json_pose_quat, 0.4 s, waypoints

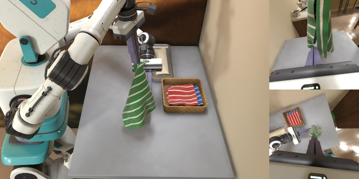R 441 -70 370, 15 -4 -99, -56 -82 -5, 3. L 497 -47 148, -7 -81 -58, -99 11 -3, 2. Base. Camera 357 -829 938, 8 72 -68, 99 -10 0
{"right": {"position": [0.441, -0.070, 0.370], "rotation": [0.001, -0.952, 0.296, -0.078], "gripper": 0.003}, "left": {"position": [0.497, -0.047, 0.148], "rotation": [0.331, 0.589, -0.666, 0.316], "gripper": 0.002}, "base": [0.000, 0.000, 0.000]}

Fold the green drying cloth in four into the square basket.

{"right": {"position": [0.428, -0.067, 0.370], "rotation": [-0.004, -0.981, 0.176, -0.084], "gripper": 0.002}, "left": {"position": [0.486, -0.004, 0.160], "rotation": [0.283, 0.599, -0.689, 0.294], "gripper": 0.000}}
